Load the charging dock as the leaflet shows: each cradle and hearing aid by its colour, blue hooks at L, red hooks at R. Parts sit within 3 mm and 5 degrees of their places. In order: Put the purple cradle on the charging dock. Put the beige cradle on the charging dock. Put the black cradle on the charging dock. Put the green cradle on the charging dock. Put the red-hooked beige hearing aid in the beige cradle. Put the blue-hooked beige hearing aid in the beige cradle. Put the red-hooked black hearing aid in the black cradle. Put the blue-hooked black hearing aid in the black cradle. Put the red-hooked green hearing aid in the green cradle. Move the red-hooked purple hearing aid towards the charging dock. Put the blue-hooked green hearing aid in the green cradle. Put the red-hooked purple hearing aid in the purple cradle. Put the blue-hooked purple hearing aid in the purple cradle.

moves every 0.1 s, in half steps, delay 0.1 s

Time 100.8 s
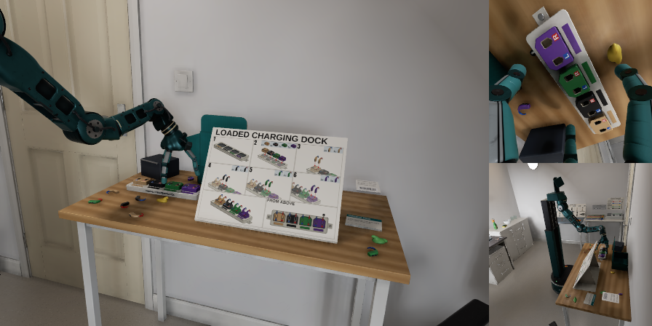C515 R439593543500600500402500478144t500420653i570540654m431540654e388541483

hold
R500500498505510505500t500502500i500500499m500500499
R501498494511522508500t500512501i495497500m505497500
R501496490517532511500t500513501i490494500m510494500
R502496486521540511500t500511500i490494500m510494500
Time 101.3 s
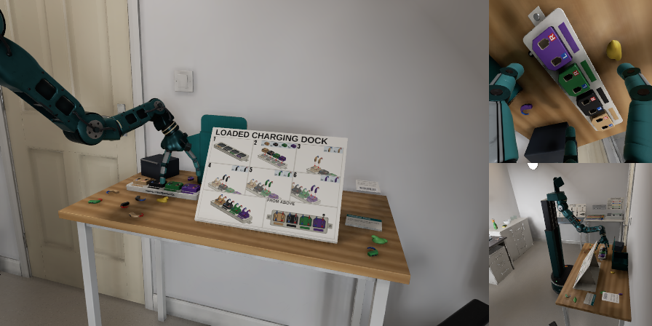C515 R439593543498600504401498486147t500419653i571541653m429541653e389542482

R502494484526548514500t500506499i491495499m509495499
R501494482528554516500t500504499i491495499m509495499
R501492482530558519500t500504500i490494500m510494500
R501494480529560521500t500505500i489494500m511494500
R501494480529560521500t500507500i489494500m511494500
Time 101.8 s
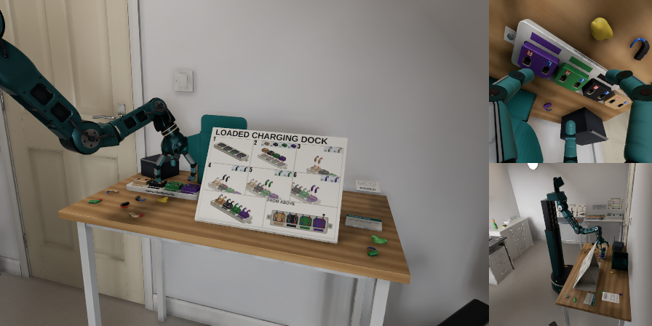C515 R439591540493595530405484528114t500432652i556532652m444532652e389547475

R499494482529560521500t500508500i490494500m511494500
R499496482527560520500t500508500i489494500m511494500
R499496480527562520500t500508500i489494496m511494496
R497496479525562522500t500509500i490494492m510494492
R495496479525562522500t500509500i490494487m510494487
